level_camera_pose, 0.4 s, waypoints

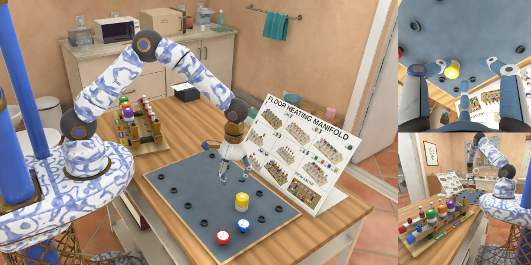R 113 686 842, -1 100 1, 58 -1 81, 58, tips 0 -37 147, 32 19 146, -32 18 146. Base. Camera 801, 1 52 85, 100 -1 0
R528672461499600501558499581058t500500500i500500500m500500500 B500500500

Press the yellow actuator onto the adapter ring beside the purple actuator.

R539678450500600502564498577058
